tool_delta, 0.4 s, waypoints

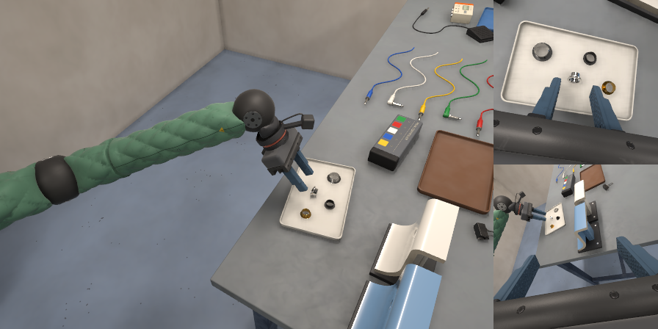R 142 384 -25, 23 49 84, 87 29 -40, 110. L 91 607 523, 52 83 -21, -37 0 -93, 42. Camera 662, -5 72 69, 100 7 0

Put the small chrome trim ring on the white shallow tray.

R500500500500500500500 L519500430500513499515
